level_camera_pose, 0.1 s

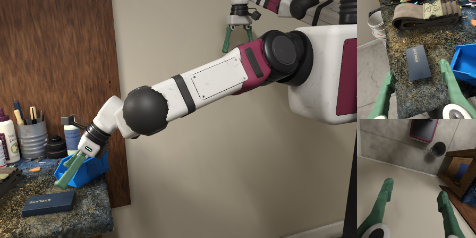R 228 51 1127, 0 100 0, -95 0 -31, 100. L -307 331 687, -66 74 -13, -19 0 98, 100. Camera 421, -1 27 96, 100 4 0
R557513532500600500405500469100 L423583422434574487481500598100

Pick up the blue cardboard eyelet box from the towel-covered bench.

L423584422434574487482500598100
